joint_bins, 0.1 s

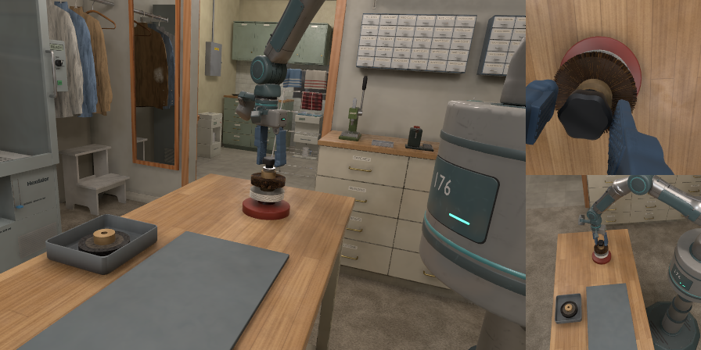R joints 55 65 77 -1 38 78, 400 -533 969, -1 0 -100, 74 -68 0, 51. Torso joints 433. Base. Camera 486 474 1202, -9 -96 -26, -100 7 7

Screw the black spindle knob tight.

127 127 130 130 128 84 146 128 128 128 128
